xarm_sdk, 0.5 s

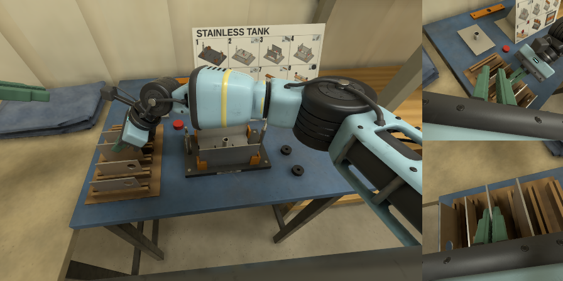R 501 212 84, -3 71 -71, 100 3 0, 3. L 520 310 242, 57 -57 -59, -71 -70 0, 13. Base. Head -5 50. Camera 181 -7 464, 64 -6 -77, -9 -100 0
right.set_servo_cartesian([501.4, 212.3, 83.5, -179.9, -45.0, 91.9])
right.set_gripper_position(21)
left.set_servo_cartesian([519.6, 310.0, 242.3, 179.9, -53.6, -45.1])
left.set_gripper_position(99)
base.move(0.0, 0.0, 0.0)
head.move(-5.1, 50.0)

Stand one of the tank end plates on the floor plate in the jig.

right.set_servo_cartesian([503.0, 195.5, 167.9, -180.0, -44.9, 88.7])
right.set_gripper_position(0)
left.set_servo_cartesian([519.4, 310.0, 242.6, 180.0, -53.6, -45.1])
base.move(0.1, -0.1, 0.0)
